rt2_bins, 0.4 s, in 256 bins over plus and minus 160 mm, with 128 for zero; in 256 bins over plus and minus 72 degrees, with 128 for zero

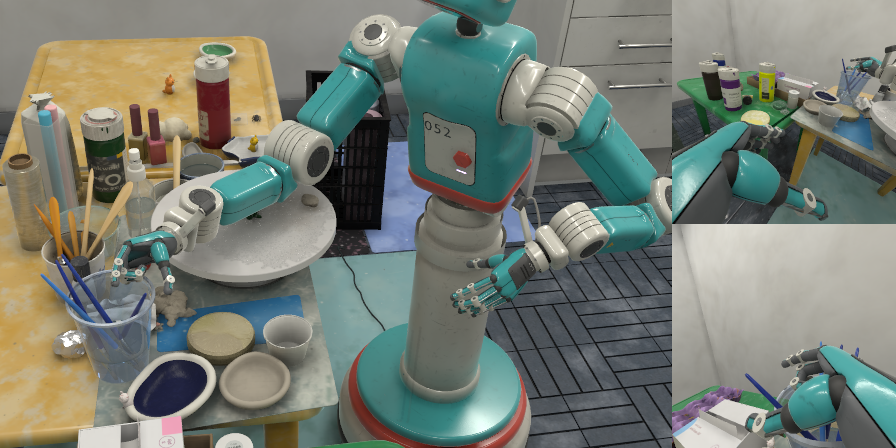R 627 -134 154, 71 67 -23, 70 -63 34, 37, tips 10 -1 82, 10 61 83, 4 29 49, -6 26 43, -14 26 39. L 314 147 96, 16 -83 -53, -97 -22 4, 63, tips 10 8 81, 14 -69 82, 3 -70 83, -8 -70 80, -19 -69 68. Camera 1139 474 793, -68 -45 -58, -57 82 4

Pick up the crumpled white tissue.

0 121 116 153 115 143 122 120 128 127 128 128 130 128 128 127 128 128 128 128 128 128 128 128 128 128 128 128 128 0 128 128 128 128 128 128 128 128 128 128 128 128 128 128 128
